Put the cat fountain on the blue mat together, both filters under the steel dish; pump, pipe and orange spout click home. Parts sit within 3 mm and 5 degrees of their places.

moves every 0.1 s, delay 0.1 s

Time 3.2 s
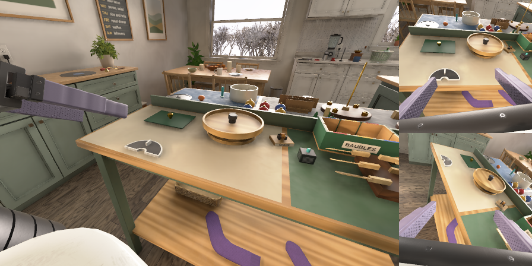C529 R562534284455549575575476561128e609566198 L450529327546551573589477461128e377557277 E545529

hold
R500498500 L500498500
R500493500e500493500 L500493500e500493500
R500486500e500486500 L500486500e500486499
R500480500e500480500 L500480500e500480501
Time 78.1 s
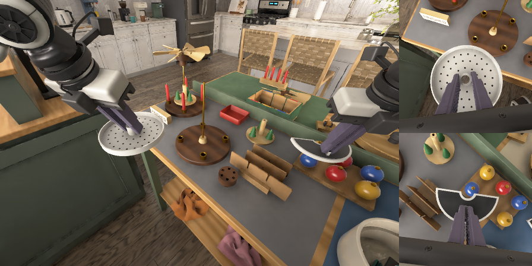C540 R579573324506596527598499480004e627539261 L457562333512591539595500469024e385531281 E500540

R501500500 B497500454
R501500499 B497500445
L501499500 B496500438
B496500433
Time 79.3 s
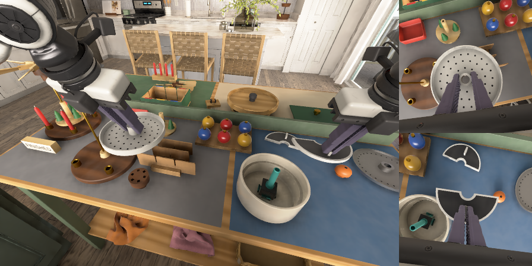C540 R579573324506596527598500480004e627539261 L457562333512591539595500469024e385531281 E500540

R499500500 B497500454
B498500464
B498500474
L499500500 B499500485
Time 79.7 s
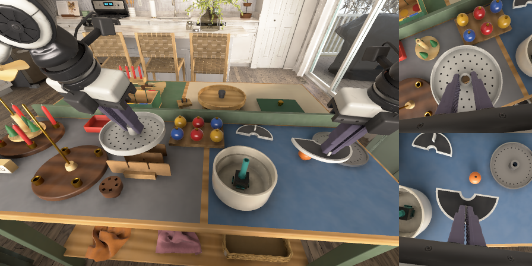C540 R579573324506596527598500480004e627539261 L457562333512591539595501469024e385531281 E500540

R499499501 L498500499
hold
R499500500
hold
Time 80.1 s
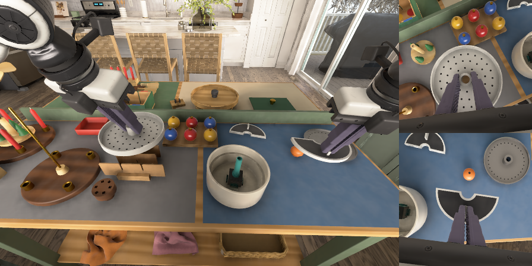C540 R579573324506596527598500480004e627539262 L457562333512591539595500470024e385531281 E500540

hold
hold
L507500499500501500500
L516500498500502500500
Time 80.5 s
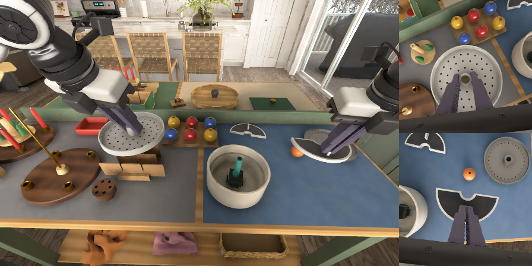C540 R579573324506596527598499480004e627539261 L457562333512591539595500469024e385531281 E500540

L529501497500504500500
L540502495500507500500
L547503494500509500500
L550505494500509500500
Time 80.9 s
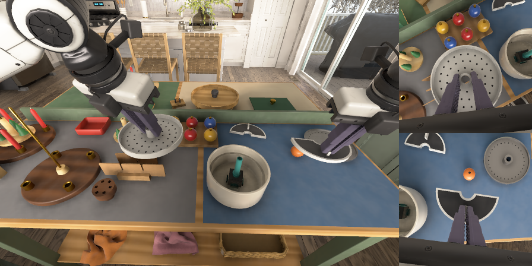C540 R579573324506596527598499480004e627539262 L472563331515592537592501461024e392530287 E500540

L552507494501510499500
L552507494501510499500
L551508494500510500500
L551509494500510499500
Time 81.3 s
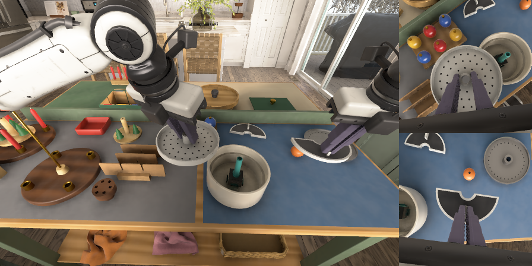C540 R579573324506596527598499480004e627539262 L495566328520591535586501448024e408530296 E500540

L550510494500510499500
L548511493500509499500e537501508
L543510494501507499500e531499505
L535509496501506499500
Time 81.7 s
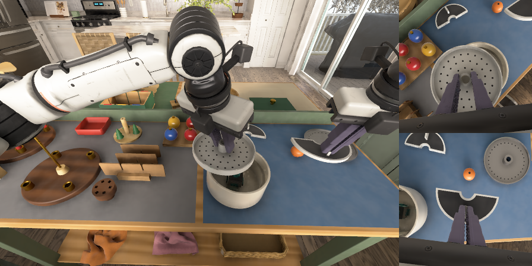C540 R579573324506596527598499480004e627539262 L517571325525592531577500437024e426531301 E500540

L523506497
L514504498500501500500
L506504499
L501505500
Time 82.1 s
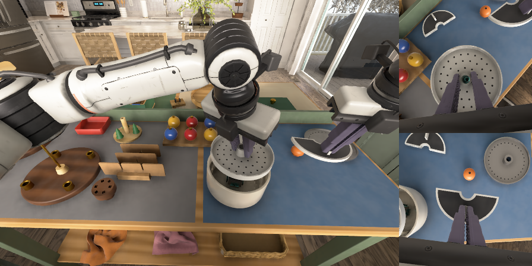C540 R579572324506596527598499480004e627539262 L526573324527591531575501433024e435531302 E500540

hold
L500501500
hold
hold
L499502500
